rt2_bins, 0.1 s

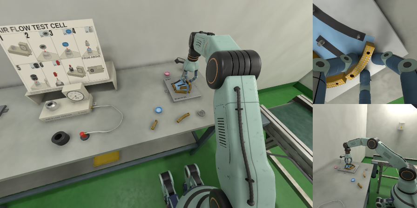R 602 -155 853, -1 1 -100, 36 -93 -1, 25, tips 0 -21 146, 18 10 146, -18 10 146. Base. Head -14 52. Camera 62 192 1364, 60 -15 -79, -24 -97 0

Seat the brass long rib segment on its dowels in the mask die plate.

0 128 128 133 128 128 128 190 128 121 128 133 131 128 121 131 128 128 128 128 128 128
